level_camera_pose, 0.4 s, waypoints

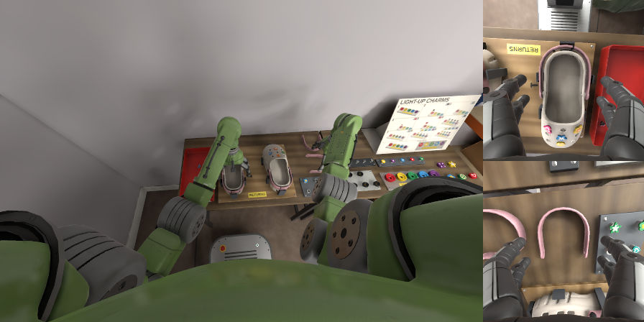R 409 721 432, 0 100 0, 1 0 -100, 116, tips 19 -66 147, 18 66 147, -18 66 147, -18 -66 147. L -38 664 320, 1 98 -17, -100 0 -10, 116, tips 19 66 147, 18 -66 147, -18 -66 146, -18 66 147. Base. Head -5 60. Camera 779, 0 87 50, 100 0 0
R602680358500600500501500400116t500500500i500500500m500500500r500500500 L490666330501598483400500490116t500500500i500500500m500500500r500500500 B500500500 E500500

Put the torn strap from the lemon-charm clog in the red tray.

R602686358500600500501500400116t500501500m500499500 L490672330501598482400500491115 E501500
